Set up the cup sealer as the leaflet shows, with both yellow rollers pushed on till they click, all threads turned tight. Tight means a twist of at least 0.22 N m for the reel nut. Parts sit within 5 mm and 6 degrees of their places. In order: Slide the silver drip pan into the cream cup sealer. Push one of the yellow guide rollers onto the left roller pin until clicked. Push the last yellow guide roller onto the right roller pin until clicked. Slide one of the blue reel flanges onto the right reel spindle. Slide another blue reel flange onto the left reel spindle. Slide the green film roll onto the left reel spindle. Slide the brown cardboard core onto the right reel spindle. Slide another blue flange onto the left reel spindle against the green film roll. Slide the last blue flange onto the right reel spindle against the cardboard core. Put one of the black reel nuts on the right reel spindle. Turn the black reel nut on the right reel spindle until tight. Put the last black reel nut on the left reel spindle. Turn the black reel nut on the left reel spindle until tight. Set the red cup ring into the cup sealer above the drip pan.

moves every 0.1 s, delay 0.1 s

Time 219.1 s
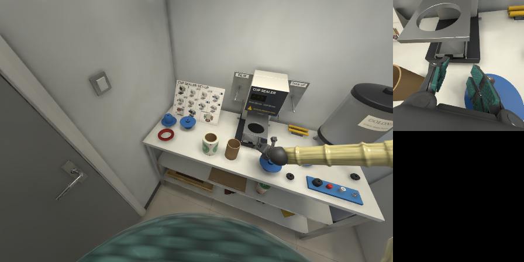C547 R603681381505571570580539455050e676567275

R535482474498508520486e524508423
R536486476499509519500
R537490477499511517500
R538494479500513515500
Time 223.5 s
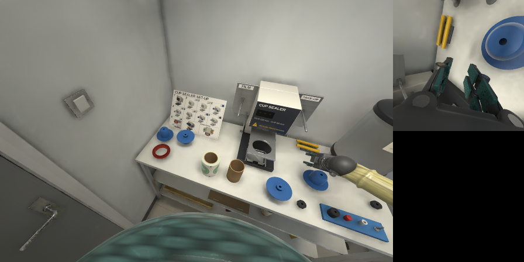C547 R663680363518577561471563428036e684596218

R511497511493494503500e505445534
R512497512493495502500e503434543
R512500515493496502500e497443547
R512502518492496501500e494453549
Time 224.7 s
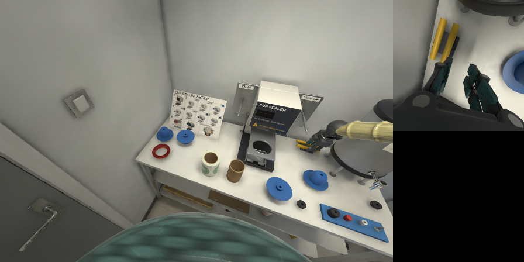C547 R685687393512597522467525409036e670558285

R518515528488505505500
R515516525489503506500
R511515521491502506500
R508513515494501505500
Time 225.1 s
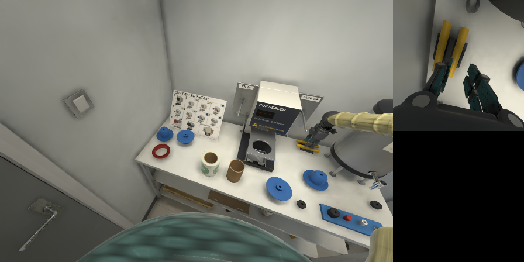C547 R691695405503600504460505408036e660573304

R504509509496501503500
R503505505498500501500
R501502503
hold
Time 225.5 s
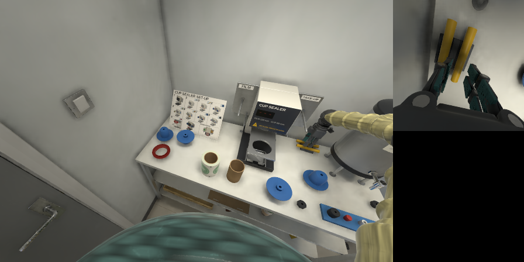C547 R693698408500600500460500408036e656580310

hold
hold
hold
R498506499499502500496
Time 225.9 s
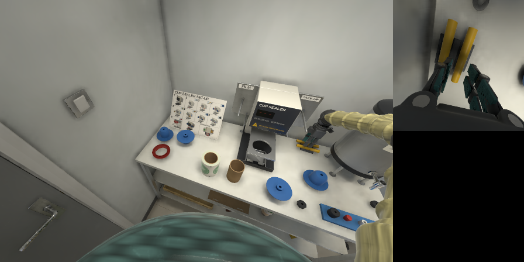C547 R693698408500600500460500408036e656580310

R497514498499503500500
R497519498
R498519499
R499515499
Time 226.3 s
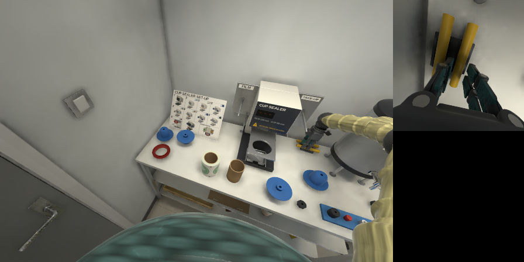C547 R692707407500600499458499409032e654585312

R499509500
hold
R499501499500500500468
hold
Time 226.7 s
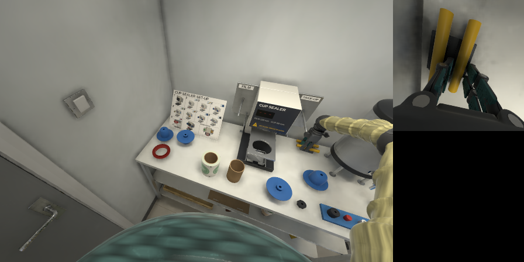C547 R692708408500600500458500409023e654587312

hold
hold
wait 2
R499493499500499500500
R498485498500497499500
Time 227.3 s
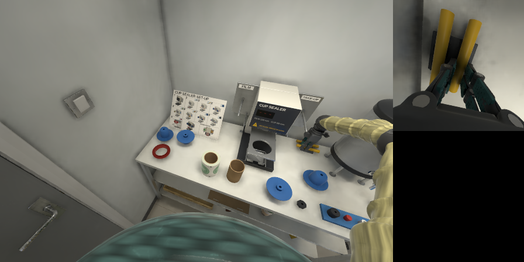C547 R692708407500600500458500409020e654586312

R496483493501487498500
R493484488502477497500
R490483483504475496500
R487481479505476495500
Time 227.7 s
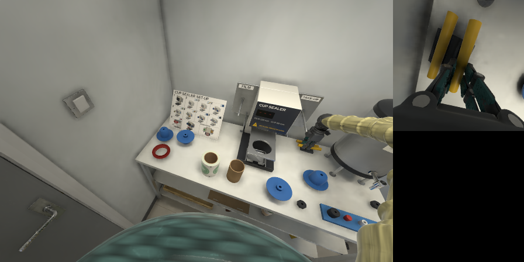C547 R690701404504600503481503402020e661576303

R484479475506477494500
R480477473506479494500
R476475471505481493500
R474474470504482492500
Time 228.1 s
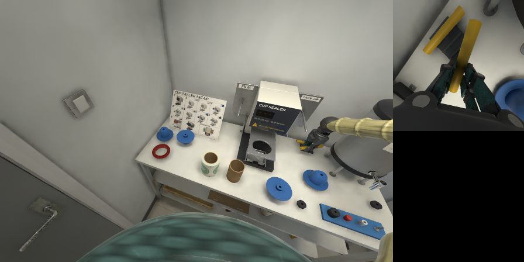C547 R682692392511598515515513402020e670561286

R471473469503484491500
R468473467502486491500
R465473467500488491500
R463473467497489490500
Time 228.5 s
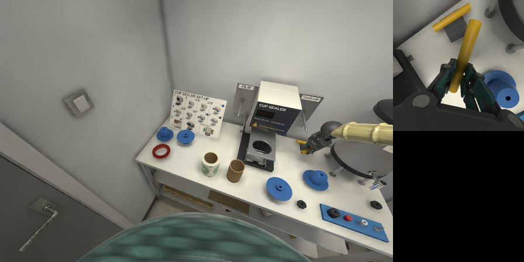C547 R669681378519595524540514410020e675552269

R460473469495490489500
R457475470493492489500
R454477473491493489500
R451478476489494489500
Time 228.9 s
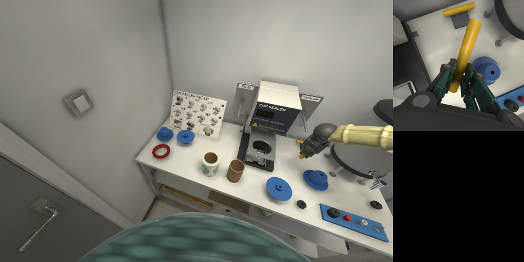C547 R648668363532592520556498417020e673542267

R450481480487495490500
R449483484486495490500
R448486488484495490500e457471558
R446489493483496490500e451476563
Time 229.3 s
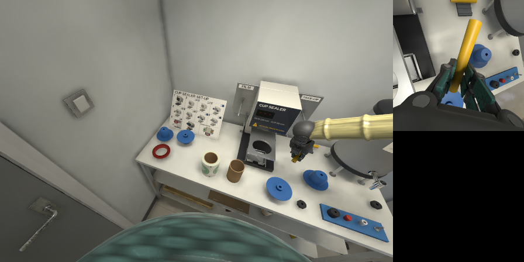C547 R629661356544590508561477424020e659528286

R446493500483496490500
R447495505483496491500
R447497509483496491500
R447499514483496491500
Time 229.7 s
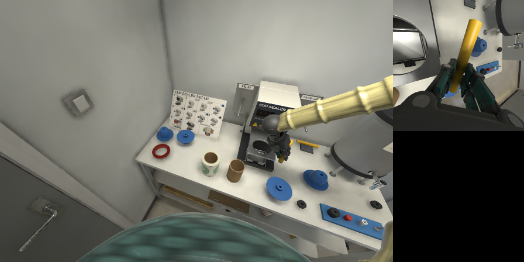C547 R606658356556582490561451438020e634522314

R448502519484496491500
R449505523484496492500e437519551
R451507528484495492500e438525546
R454508532486495492500e437528541
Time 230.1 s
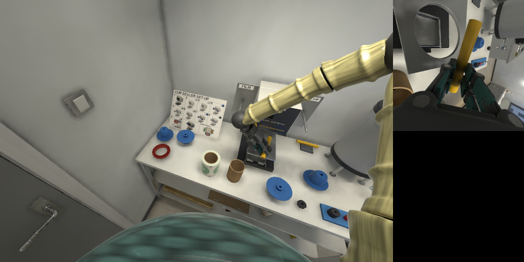C547 R584659365568569475556430457020e606529336

R458509536487494491500e438531536
R463510539489494491500
R473509537491495493500
R483507532494496495500
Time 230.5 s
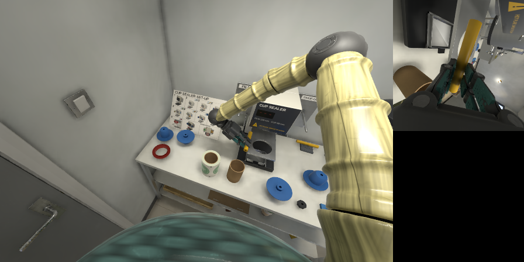C547 R566664381578554468549416476020e581543350

R493504523497497496500
R499502514498498498500
R502500507
R502499503
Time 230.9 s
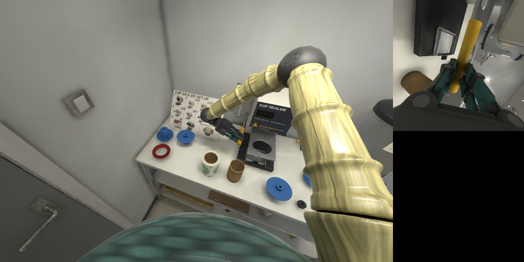C547 R563665390581549468546413483020e575548352

hold
R500500500
R500500500500500499500
hold
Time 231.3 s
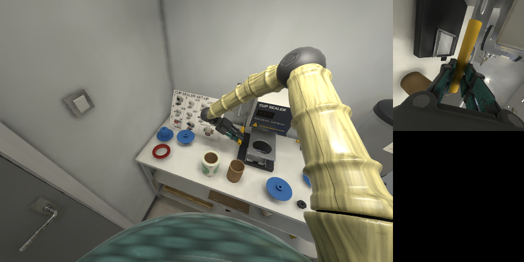C547 R563665391581549468546413483020e574548352

hold
hold
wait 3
R501499500
R502498502
